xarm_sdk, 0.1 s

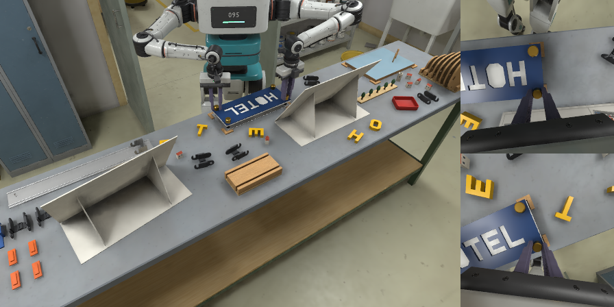R 408 -87 55, 0 0 -100, -2 -100 0, 24. L 336 245 55, 0 0 -100, -55 84 0, 24. Base. Camera 1578 -45 940, -70 1 -71, 2 100 -1
right.set_servo_cartesian([408.0, -87.4, 55.5, 179.8, 0.0, -1.0])
right.set_gripper_position(160)
left.set_servo_cartesian([335.5, 244.8, 55.4, -179.9, -0.1, -146.7])
left.set_gripper_position(161)
base.move(0.0, 0.0, 0.0)

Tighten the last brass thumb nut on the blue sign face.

right.set_servo_cartesian([408.0, -87.6, 55.5, 179.8, 0.0, -30.5])
right.set_gripper_position(85)
left.set_servo_cartesian([335.5, 244.8, 55.5, -179.9, -0.1, -176.2])
left.set_gripper_position(85)
